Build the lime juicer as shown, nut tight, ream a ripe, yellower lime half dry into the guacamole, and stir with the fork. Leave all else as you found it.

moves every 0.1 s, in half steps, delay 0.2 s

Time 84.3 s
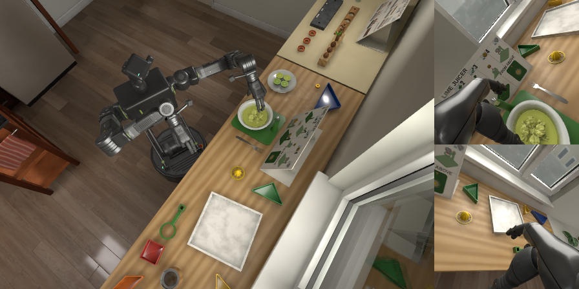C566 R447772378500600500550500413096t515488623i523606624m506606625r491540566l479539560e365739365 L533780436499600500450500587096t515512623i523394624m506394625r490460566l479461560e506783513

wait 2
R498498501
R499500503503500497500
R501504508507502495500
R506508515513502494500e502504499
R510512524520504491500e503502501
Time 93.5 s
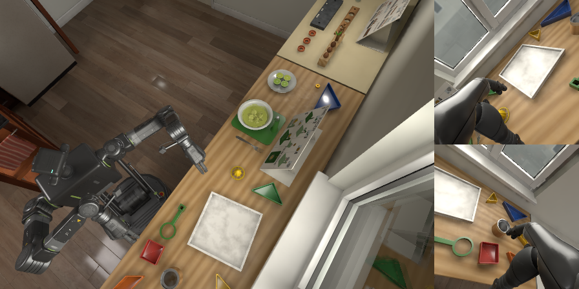C566 R385771275500600500567500426096t515488623i523606624m506606625r491540566l479539560e309743245 L456780351500600500433500574096t515512623i523394624m506394625r490460566l479461560e413783421

B507482504
B504489502
hold
hold
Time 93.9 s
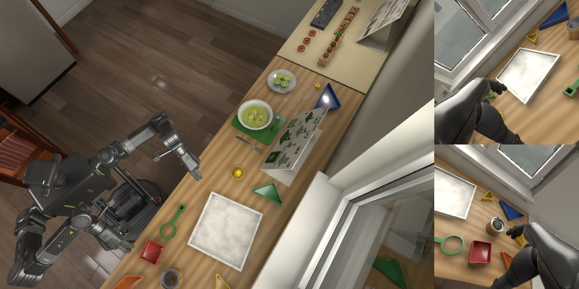C566 R381771266500600500568500427096t515488623i523606624m506606625r491540566l479539560e305743235 L451780343500600500432500573096t515512623i523394624m506394625r490460566l479461560e407783413

hold
hold
hold
R510514478500494500500e494498496 L482516473500496500500t500499500i500503501m500501500
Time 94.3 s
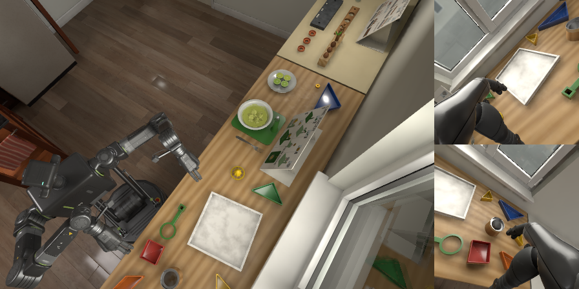C566 R381771266500600500568500427096t515488623i523606624m506606625r491540566l479539560e304743234 L450780343500600500432500573096t515512623i523394624m506394625r490460566l479461560e406783412

R528532459500488500500e493508488 L468540451500492500500t500494501i500510501m500507500
R548550440500482500500e498532477 L455564428502488499500t500488501i500514501m500512500
R557560427502476499500e507550471 L448574416500486500500t500486501i501512500m500512500
R563568420502474499500e509560470 L444580407500486500500t500488500i501511500m500512500
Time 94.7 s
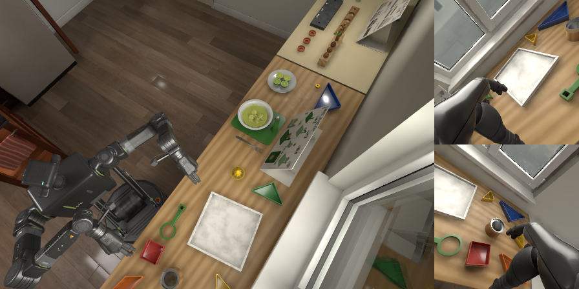C566 R383774262500600500571500430096t515488623i523606624m506606625r491540566l479539560e303743233 L447784338500600500430500571096t515510623i523399626m506396625r490460566l479461560e406783412

R564568417499474498500e508560474 L441580406500486500500t500489500i500511500m500512500
R565570419499474498500e516564482 L440582404500486500500t500487500i500511500m500512500
R565566419499474498500e521560489 L442580408500486500500t500487500i500511500m500512500
R563568420499474498500e530562498 L442580408500486500500t500490500i500505500m500507500
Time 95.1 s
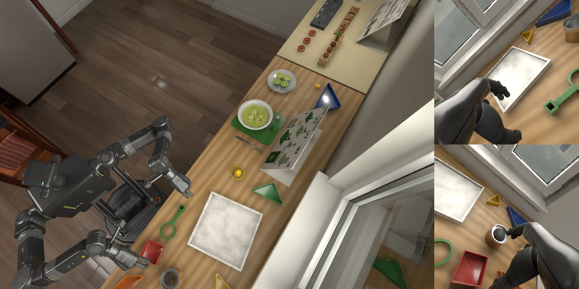C566 R396788247499600501582501443096t515488623i523606624m506606625r491540566l479539560e305754227 L437800321500600500423500564064t515494624i524416626m506413625r490460566l479461560e410787406

R563566420498474496500e530562504 L444574413499486498500t500498500i500504500m500505500
R560566423499474498500e538560516 L452560430499488498500t500498500m500503500
R558560429499476498500e543552529 L466540452499492498500t500496499i500505499m500503499l500500499
R546546445501480497500 L481518476t500499500i500501500m500501500
